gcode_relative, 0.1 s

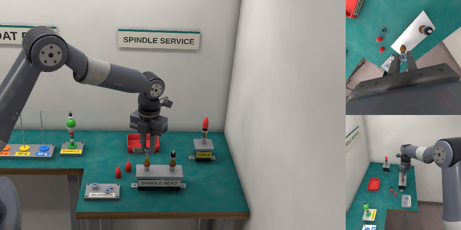R 583 79 151, 0 0 -100, 69 -72 0, 20. Base. Camera 186 -1042 921, 34 81 -48, 93 -36 6

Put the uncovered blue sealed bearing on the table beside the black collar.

G91 G1 X0.0 Y0.1 Z-0.4 A-0.1 B0.2 C-11.8 S9.7
